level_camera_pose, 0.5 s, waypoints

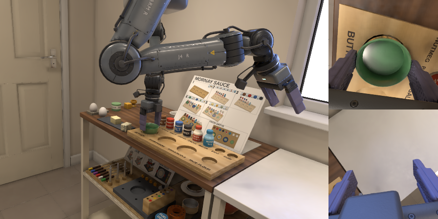R 370 158 717, 61 79 9, 25 -9 -96, 94. L -31 397 1100, 0 100 0, 67 0 75, 83. Base. Camera 453, 2 27 96, 100 -9 0
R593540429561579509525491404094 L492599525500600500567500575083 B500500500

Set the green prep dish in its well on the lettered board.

L492603525500600500567500575093
